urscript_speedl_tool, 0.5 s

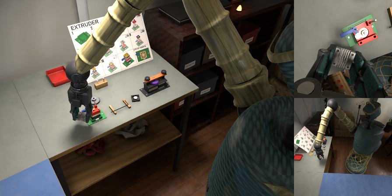R -251 809 753, -8 100 1, 99 8 -14, 41. Base. Camera 895, 2 68 73, 100 -2 0

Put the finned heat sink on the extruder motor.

speedl(in_tool([0.081, 0.058, -0.062, -0.11, -0.05, -1.18]), a=5)
rq_move(252)
set_base([0.000, 0.000, 0.000])
